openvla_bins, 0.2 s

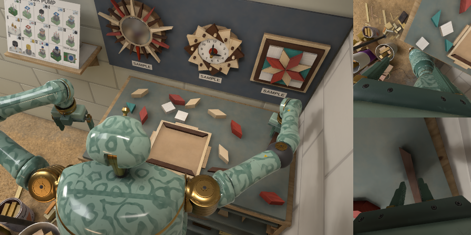R 478 87 1303, -1 62 79, 83 45 -34, 33. L -386 41 1053, -1 61 79, 100 7 -4, 110. Base. Camera 1136, 1 -61 -79

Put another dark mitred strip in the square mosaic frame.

128 133 132 128 128 128 76 128 128 128 128 128 128 255 128 128 128
